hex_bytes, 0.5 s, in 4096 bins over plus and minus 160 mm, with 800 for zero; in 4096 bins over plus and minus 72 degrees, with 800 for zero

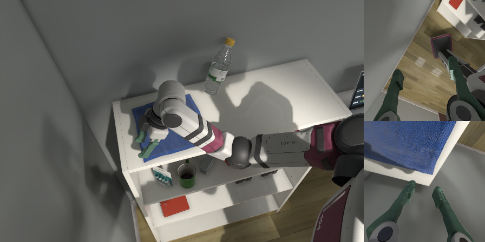R -146 680 418, -47 87 -14, 28 0 -96, 40. L -26 487 -79, 0 100 0, 43 0 90, 100. Camera 1802, -3 80 60, 100 4 0

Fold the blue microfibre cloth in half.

83C81C8327F38047EF996800800800800800800000
